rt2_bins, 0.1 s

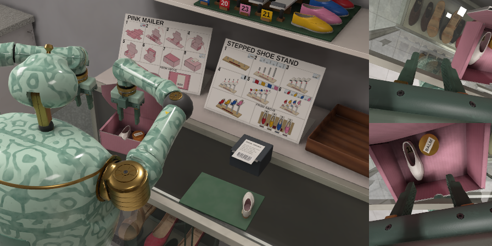R 512 29 126, 1 0 -100, 7 -100 0, 54. L 500 216 141, 9 0 -100, 6 -100 1, 40. Base. Camera -617 -700 1105, 73 33 -60, 42 -91 2

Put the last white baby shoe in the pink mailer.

0 128 104 130 128 128 128 114 128 128 128 128 128 128 162 128 128 128
